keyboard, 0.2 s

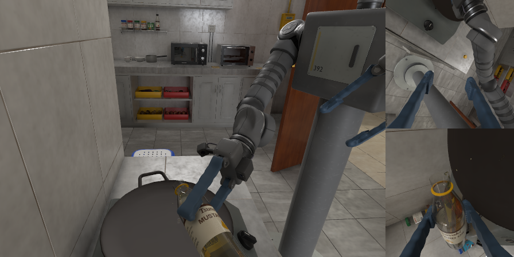R 13 313 298, -55 42 -72, 32 90 29, 52. L 315 168 423, -33 83 45, -39 -56 73, 70. Camera 569, 1 41 91, 100 -3 0

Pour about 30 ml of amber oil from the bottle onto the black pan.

R> a2 f1 s2 k1 e1 l2 x5
